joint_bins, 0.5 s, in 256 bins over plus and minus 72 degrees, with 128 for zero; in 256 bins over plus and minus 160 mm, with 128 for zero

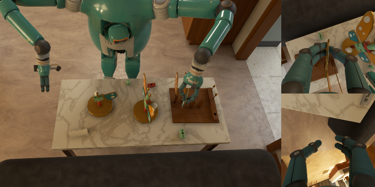R joints 89 93 -95 129 63 -60 43, 429 -358 154, 41 -12 -91, 85 40 33, 35, tips 0 -26 145, 12 26 147, -12 25 147. L joints 92 99 -84 111 96 -56 108, 487 387 255, 43 -11 -90, -26 -97 0, 0, tips 0 8 145, 12 -8 147, -12 -8 147. Torso joints 482. Base. Camera 1024 142 1193, -50 2 -86, -7 100 6

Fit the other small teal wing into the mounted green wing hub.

128 128 128 128 128 128 128 70 128 128 128 128 128 128 128 128 128 139 106 137 124 132 115 129 0 128 128 128 128 128 128 128 128 128 128 128 128 128
